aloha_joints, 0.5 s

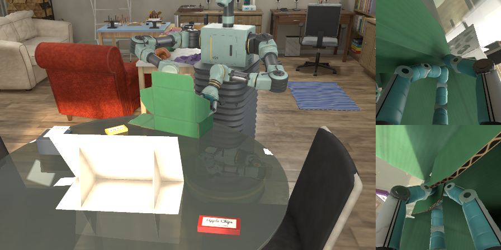R joints 94 31 -110 106 86 -80 17, 565 -136 50, 40 -1 -92, 2 100 0, 0, tips 0 -10 145, 2 3 145, -7 2 145. L joints 72 30 -82 119 64 -104 25, 569 75 96, 70 -10 -71, 8 99 -6, 9, tips 0 18 145, -4 -7 137, -11 1 141. Torso joints 266. Base. Camera 2006 712 762, -82 -40 -41, -44 90 -2
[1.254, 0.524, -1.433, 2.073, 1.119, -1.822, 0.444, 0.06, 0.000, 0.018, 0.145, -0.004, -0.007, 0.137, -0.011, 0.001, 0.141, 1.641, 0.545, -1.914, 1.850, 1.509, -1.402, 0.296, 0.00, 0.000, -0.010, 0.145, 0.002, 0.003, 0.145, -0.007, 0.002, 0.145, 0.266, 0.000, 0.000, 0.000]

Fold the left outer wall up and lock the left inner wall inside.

[1.249, 0.527, -1.436, 2.064, 1.113, -1.791, 0.408, 0.56, 0.000, 0.048, 0.147, 0.045, -0.027, 0.147, -0.046, -0.022, 0.147, 1.579, 0.607, -1.916, 1.975, 1.208, -1.395, 0.393, 0.00, 0.000, -0.002, 0.141, -0.007, -0.005, 0.138, 0.004, -0.003, 0.139, 0.266, 0.000, 0.000, 0.000]
